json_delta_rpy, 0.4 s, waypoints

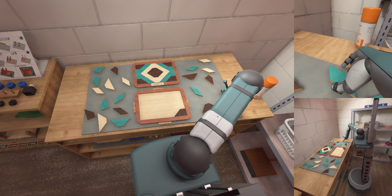R 478 -576 50, 60 -5 -80, -11 -99 -2, 31, tips 15 15 124, 15 79 125, 6 43 75. Base. Head -13 57. Camera 8 157 907, 53 -12 -84, -22 -98 0

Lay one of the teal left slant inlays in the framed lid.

{"arm": {"position": {"x": -1.5, "y": -1.4, "z": -23.6}, "rotation": {"roll": -0.2, "pitch": 0.0, "yaw": 0.1}, "thumb": {"thumb_x": 0.1, "thumb_y": 0.0, "thumb_z": 0.0}, "index": {"index_x": 0.0, "index_y": -0.4, "index_z": 0.0}, "middle": {"middle_x": 0.0, "middle_y": 0.7, "middle_z": -0.2}}}
